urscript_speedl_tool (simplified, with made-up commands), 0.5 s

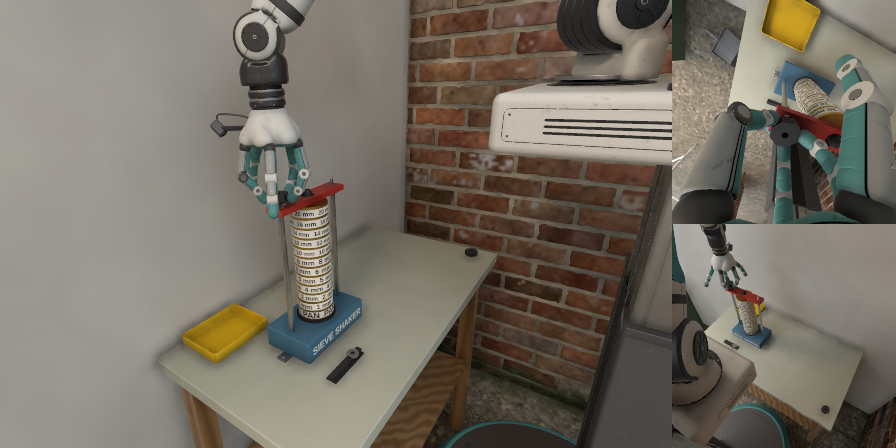R -113 195 648, 1 100 0, 92 -1 38, 34, tips 0 -24 146, 89 -28 145, 15 21 147, -15 20 146, -96 -31 142. Base. Camera 543, -2 37 93, 100 4 0

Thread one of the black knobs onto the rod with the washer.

speedl(in_tool([-0.001, 0.000, -0.002, 0.00, 0.00, -1.97]), a=5)
rq_move(190)
set_thumb([0.000, -0.008, 0.000])
set_index([0.005, -0.001, -0.002])
set_middle([0.005, 0.004, -0.001])
set_ring([-0.003, 0.003, 0.000])
set_little([-0.003, -0.002, -0.002])
set_base([0.000, 0.000, 0.000])
